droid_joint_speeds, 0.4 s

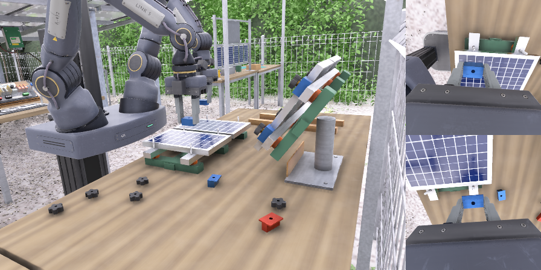R joints -20 35 1 101 -24 53 126, 447 -81 162, 0 0 -100, 100 0 0, 39. L joints 2 7 -4 132 -29 42 -75, 305 257 151, 0 -1 -100, 100 -2 0, 39. Torso joints 578. Base. Camera 907 -782 362, -49 82 -29, 87 50 -5

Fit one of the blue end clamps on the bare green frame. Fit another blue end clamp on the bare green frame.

[0.00, 0.00, 0.00, 0.00, 0.00, 0.00, 0.00, 0.73, 0.11, 0.03, -0.09, -0.02, -0.02, -0.09, -0.14, 1.00, 0.000, 0.000, 0.000, 0.000]
